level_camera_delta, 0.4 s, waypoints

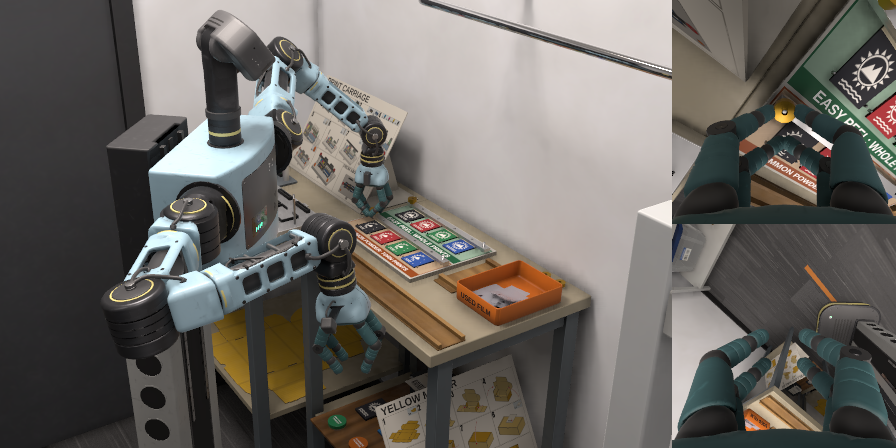R 15 827 1190, 17 98 -4, -96 17 23, 30, tips 19 -23 131, 19 23 131, -19 23 131, -19 -23 131. L 77 989 2098, -1 100 0, 94 0 -34, 16, tips 20 17 130, 19 -16 131, -19 -5 127, -19 5 127. Base. Camera 1018, -1 44 90, 100 2 0

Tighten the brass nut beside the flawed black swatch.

R500500500500500500501t500500500i500501501m500500500r500499499 L494499504498546501485t499471484i500543469m500528478r500471477 B500500500
